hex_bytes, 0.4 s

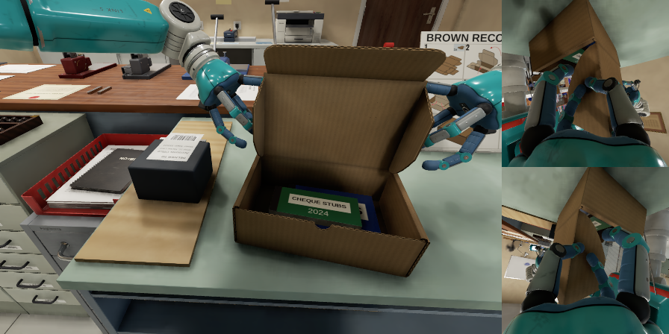R 249 167 321, -76 65 -6, -23 -36 -90, 9, tips 0 -11 123, 39 0 123, 0 11 123, -95 0 109. L 4 168 377, 62 65 -43, 23 37 90, 3, tips 0 8 123, 32 0 128, 0 -8 123, -96 0 109. Base. Head 17 33. Camera 1049, 0 55 84, 100 0 0

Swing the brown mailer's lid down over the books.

8A89128D591F81E6FEE888007E78098008008008008008008008008008A26F18DB6EB7FD913F948008008007E68007F6800800800800800800800800800800800
